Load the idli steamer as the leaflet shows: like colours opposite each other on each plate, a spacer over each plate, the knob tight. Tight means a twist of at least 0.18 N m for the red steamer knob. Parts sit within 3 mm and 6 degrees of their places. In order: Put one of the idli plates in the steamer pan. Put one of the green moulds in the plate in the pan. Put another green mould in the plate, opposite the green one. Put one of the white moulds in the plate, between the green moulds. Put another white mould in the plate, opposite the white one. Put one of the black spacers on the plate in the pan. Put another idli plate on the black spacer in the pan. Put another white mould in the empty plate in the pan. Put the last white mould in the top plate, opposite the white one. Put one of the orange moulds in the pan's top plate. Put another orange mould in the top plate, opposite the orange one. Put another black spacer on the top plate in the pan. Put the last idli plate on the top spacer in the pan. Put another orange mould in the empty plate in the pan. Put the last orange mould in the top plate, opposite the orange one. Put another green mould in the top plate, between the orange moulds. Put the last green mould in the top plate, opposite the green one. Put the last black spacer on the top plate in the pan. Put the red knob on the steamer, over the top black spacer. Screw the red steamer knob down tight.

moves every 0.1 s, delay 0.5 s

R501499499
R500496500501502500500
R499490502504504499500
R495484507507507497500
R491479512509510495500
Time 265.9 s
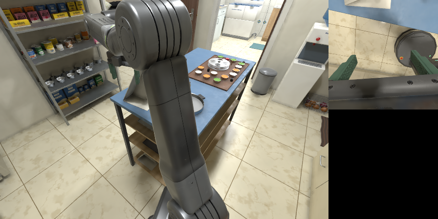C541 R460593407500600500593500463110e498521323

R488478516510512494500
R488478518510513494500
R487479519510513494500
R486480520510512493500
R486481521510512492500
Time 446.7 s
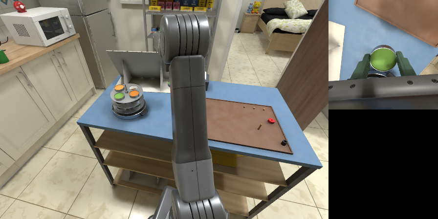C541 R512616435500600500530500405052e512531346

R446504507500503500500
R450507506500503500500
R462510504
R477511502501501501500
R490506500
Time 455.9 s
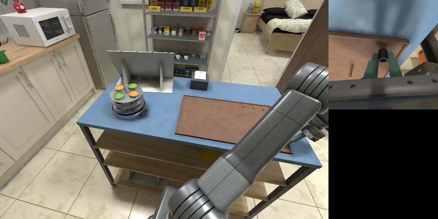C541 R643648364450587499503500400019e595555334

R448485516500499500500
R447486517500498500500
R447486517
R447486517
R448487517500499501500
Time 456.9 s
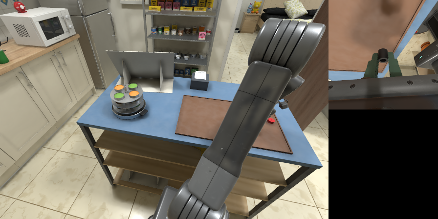C541 R592632382451587496508500400019e563531333

R448488517500498500500
R447488517
R447489517500499501500
R448489517500499501500
R448488517501499501500
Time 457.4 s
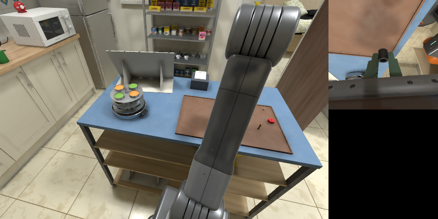C541 R564626392451587495510500401019e547524332

R448488517501499500500
R448490517500498500500
R448490517
R448490517500499501500
R447490517501499501500
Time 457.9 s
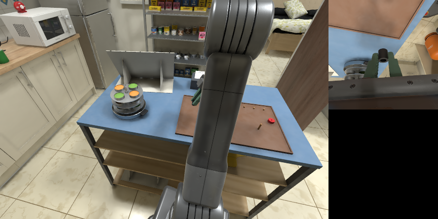C541 R536620401451587493513499401019e534522331

R448490517
R448490516501499500500
R448491516500498500500
R448491517
R448492517500499501500
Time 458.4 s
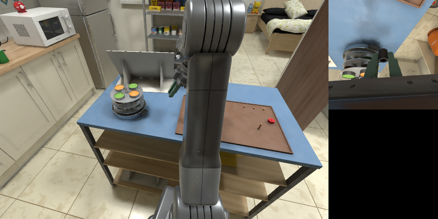C541 R505614412451587492516500401019e522522333

R448492517501499501500
R448493517501499501500
R449494516501499501500
R456498514
R468502510500499500500
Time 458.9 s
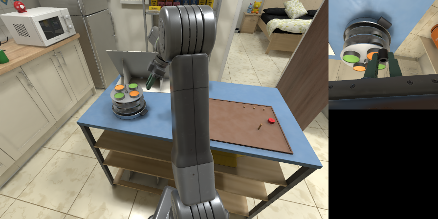C541 R479610421452587490518499402019e513526338

R482502505
R493501501
R500499499501500501500
hold
hold
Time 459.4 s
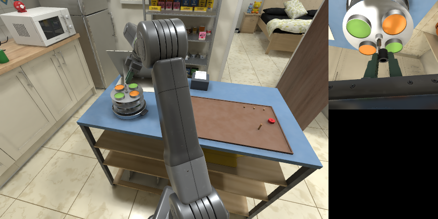C541 R453608430451587490520500402019e501533346

R501504499
R501509499
R501511499
R501511499
R501513498
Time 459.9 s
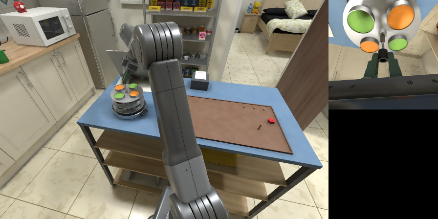C541 R450609431451587490521500402019e499535348

R501515498
R500513499
R500510499500500500512
R500505499
hold
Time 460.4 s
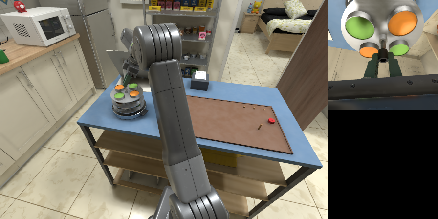C541 R450614431451587490521500402019e498536349

hold
hold
hold
hold
hold
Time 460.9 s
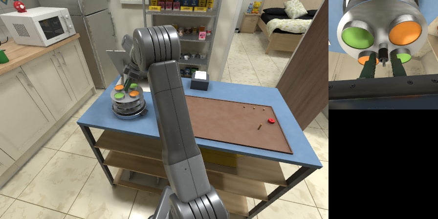C541 R450620431451587489521500402031e498537351

R502498498
hold
R502499498
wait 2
R502488498500499500500
R506478498500496499500
R522474496501491498500
R540478493501485497500
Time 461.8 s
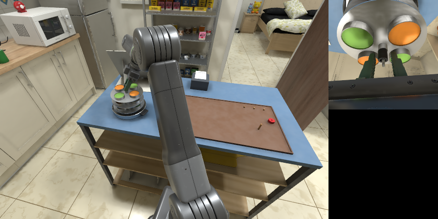C541 R450620431451587490521500402031e498537351

R551484491501483497500
R554491490502482496500
R556496490502482496500
R556499490502482496500
R557501490502482496500
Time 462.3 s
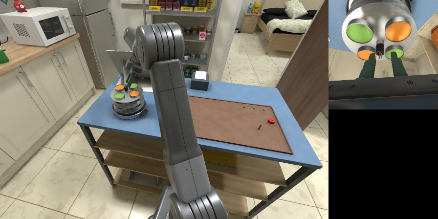C541 R457612430454588486530500405031e500536350

R556502490502482496500
R556503490502482497500
R556504490503481497500
R557505490503481497500
R556505490503482497513
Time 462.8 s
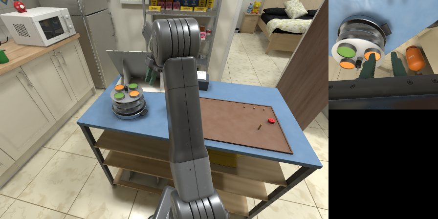C541 R486608426466591476559501420031e509533349

R556506490503482497500
R555507490504482498500
R555508490504482498500
R555508490504482498500
R555508491504482498500
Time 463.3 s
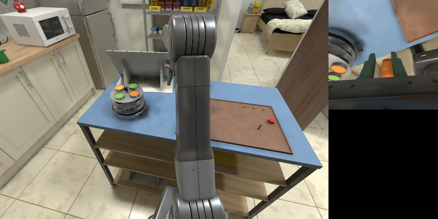C541 R516611421480594472583500444031e518531348

R555508491504483498500
R554509491504483499500
R554509491504482499500
R554510491504482499500
R553510491505483499500
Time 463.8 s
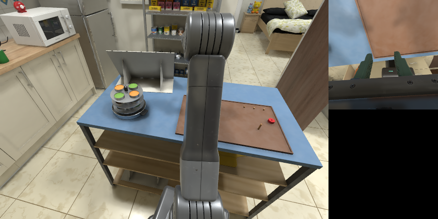C541 R545615416492596474597501474044e527530346

R553510491505483500500
R553510491504482500500
R553511492504482500500
R552511492504483501500
R552512491504483501500
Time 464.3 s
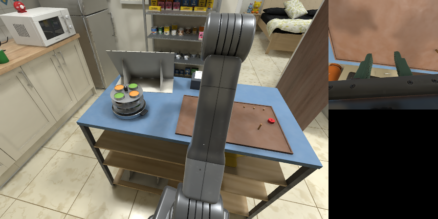C541 R575620411501598480600500507044e537530344

R551513491504483501500
R551513491504483501500
R551514491503483501500
R550514492503483502500
R549516492503483502500
